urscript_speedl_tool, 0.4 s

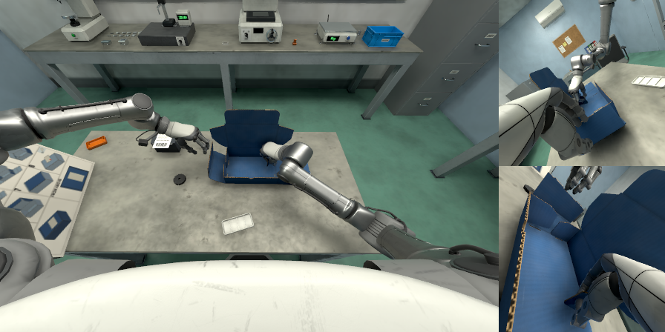R 87 644 468, 2 96 26, -75 -16 65, 0, tips 17 33 121, 21 47 120, 7 49 66, -11 47 60. L -207 539 437, 27 96 -1, -96 27 -2, 30, tips 15 -28 134, 25 -74 135, 7 -74 135, -11 -44 71. Base. Head 0 56. Camera 677, 0 83 56, 100 0 0

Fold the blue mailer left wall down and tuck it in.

speedl(in_tool([0.009, -0.008, 0.019, 0.00, 0.00, 0.00]), a=5) # right
rq_move(255) # right
set_thumb([0.000, 0.000, 0.002]) # right
set_index([0.000, 0.000, 0.000]) # right
set_middle([0.000, 0.000, 0.000]) # right
set_ring([0.000, 0.000, 0.000]) # right
speedl(in_tool([-0.008, 0.066, 0.073, 0.65, 0.04, -0.06]), a=5) # left
rq_move(180) # left
set_thumb([0.000, 0.000, 0.000]) # left
set_index([0.000, 0.000, 0.000]) # left
set_middle([0.000, 0.000, 0.000]) # left
set_ring([0.000, 0.000, 0.000]) # left
set_base([0.000, 0.000, 0.000])
set_head([0.00, 0.00])
